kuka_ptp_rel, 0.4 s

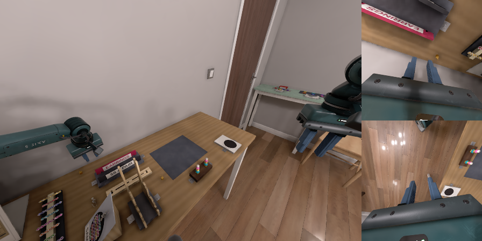R joints 90 79 -62 115 -77 115 -116, 350 -373 300, 1 0 -100, 42 91 1, 31. L joints 91 58 -104 88 -108 73 -97, 540 406 97, 22 24 -95, -75 67 -1, 27. Torso joints 440. Base. Camera 119 -3 541, 86 -3 -52, -4 -100 0

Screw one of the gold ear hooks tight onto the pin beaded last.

R: PTP_REL {A1 -0.02, A2 -0.03, A3 -0.02, A4 -0.07, A5 -0.04, A6 -0.01, A7 -0.05}
R: GRIP(31.8)
L: PTP_REL {A1 -2.45, A2 6.85, A3 -0.48, A4 -0.53, A5 -1.84, A6 -5.01, A7 -4.77}
